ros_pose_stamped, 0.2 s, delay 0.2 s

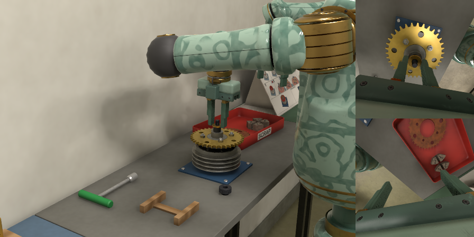R 357 -295 1052, 0 0 -100, 87 -50 0, 110. L 388 4 983, 0 0 -100, -100 1 0, 29. Base. Camera -196 1081 1402, 53 -79 -32, -83 -56 0
right_pose: {position: {x: 0.3567, y: -0.2948, z: 1.0523}, orientation: {x: -0.866, y: -0.500, z: -0.001, w: 0.001}}
right_gripper: {position: 0.1100}
left_pose: {position: {x: 0.3879, y: 0.0042, z: 0.9831}, orientation: {x: 0.705, y: -0.709, z: 0.002, w: 0.001}}
left_gripper: {position: 0.0290}
base: {forward: 0.0000, left: 0.0000, turn_left: 0.000}

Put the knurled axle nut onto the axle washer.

right_pose: {position: {x: 0.3568, y: -0.2947, z: 1.0524}, orientation: {x: -0.866, y: -0.500, z: -0.001, w: 0.001}}
left_pose: {position: {x: 0.3874, y: 0.0038, z: 0.9851}, orientation: {x: 0.705, y: -0.709, z: -0.002, w: 0.000}}
left_gripper: {position: 0.0420}
